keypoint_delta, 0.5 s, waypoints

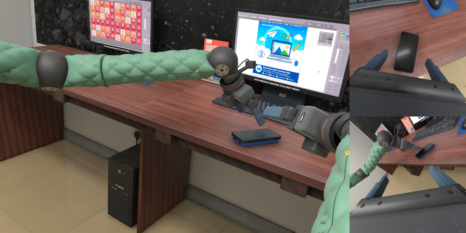R 261 240 628, -20 29 94, 91 40 7, 110. L 262 346 966, 56 80 23, 38 0 -92, 100. Camera 441, 3 36 93, 100 -8 0

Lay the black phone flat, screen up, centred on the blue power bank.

R501500500 L445441478501499502500499502
